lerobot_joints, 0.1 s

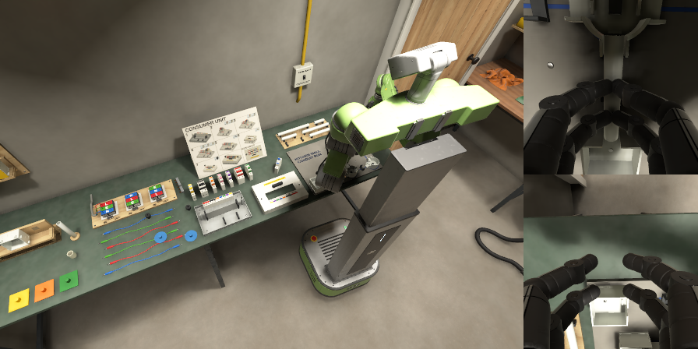R joints 15 -24 96 33 132 132 -68, 470 -303 981, 0 0 -100, -100 -7 0, 24, tips 18 -20 146, 18 20 146, -18 21 147, -18 -20 147. L joints -47 -32 61 79 52 -137 13, 303 -42 900, 1 -1 -100, -6 100 -1, 0, tips 19 7 147, 18 -5 146, -18 -5 146, -18 8 146. Torso joints 775. Base. Camera -531 752 2161, 56 -20 -80, -34 -94 -1
{"right_j1.pos": 15.2, "right_j2.pos": -24.4, "right_j3.pos": 96.0, "right_j4.pos": 33.1, "right_j5.pos": 131.6, "right_j6.pos": 132.3, "right_j7.pos": -67.6, "right_grip.pos": 19, "right_thumb_x.pos": 18.4, "right_thumb_y.pos": -20.1, "right_thumb_z.pos": 146.4, "right_index_x.pos": 18.4, "right_index_y.pos": 20.1, "right_index_z.pos": 146.2, "right_middle_x.pos": -18.4, "right_middle_y.pos": 20.7, "right_middle_z.pos": 146.7, "right_ring_x.pos": -18.4, "right_ring_y.pos": -20.0, "right_ring_z.pos": 146.5, "left_j1.pos": -46.9, "left_j2.pos": -32.1, "left_j3.pos": 61.3, "left_j4.pos": 79.0, "left_j5.pos": 51.8, "left_j6.pos": -137.2, "left_j7.pos": 12.5, "left_grip.pos": 0, "left_thumb_x.pos": 18.6, "left_thumb_y.pos": 6.7, "left_thumb_z.pos": 146.8, "left_index_x.pos": 18.4, "left_index_y.pos": -4.9, "left_index_z.pos": 145.8, "left_middle_x.pos": -18.4, "left_middle_y.pos": -4.6, "left_middle_z.pos": 146.0, "left_ring_x.pos": -18.4, "left_ring_y.pos": 8.2, "left_ring_z.pos": 145.9, "t1.pos": 775.1, "forward.pos": 0.0, "left.pos": 0.0, "turn_left.pos": 0.0}

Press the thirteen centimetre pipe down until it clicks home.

{"right_j1.pos": 15.2, "right_j2.pos": -23.8, "right_j3.pos": 96.0, "right_j4.pos": 32.6, "right_j5.pos": 131.4, "right_j6.pos": 132.6, "right_j7.pos": -67.8, "right_grip.pos": 19, "right_thumb_x.pos": 18.4, "right_thumb_y.pos": -20.2, "right_thumb_z.pos": 146.1, "right_index_x.pos": 18.4, "right_index_y.pos": 20.8, "right_index_z.pos": 146.4, "right_middle_x.pos": -18.4, "right_middle_y.pos": 20.6, "right_middle_z.pos": 146.7, "right_ring_x.pos": -18.4, "right_ring_y.pos": -20.3, "right_ring_z.pos": 146.6, "left_j1.pos": -46.9, "left_j2.pos": -31.6, "left_j3.pos": 59.6, "left_j4.pos": 78.8, "left_j5.pos": 50.6, "left_j6.pos": -135.7, "left_j7.pos": 11.5, "left_grip.pos": 0, "left_thumb_x.pos": 18.6, "left_thumb_y.pos": -1.8, "left_thumb_z.pos": 143.3, "left_index_x.pos": 18.4, "left_index_y.pos": 4.8, "left_index_z.pos": 142.2, "left_middle_x.pos": -18.4, "left_middle_y.pos": 4.0, "left_middle_z.pos": 142.3, "left_ring_x.pos": -18.4, "left_ring_y.pos": -1.3, "left_ring_z.pos": 142.2, "t1.pos": 773.8, "forward.pos": 0.1, "left.pos": -0.1, "turn_left.pos": 0.0}
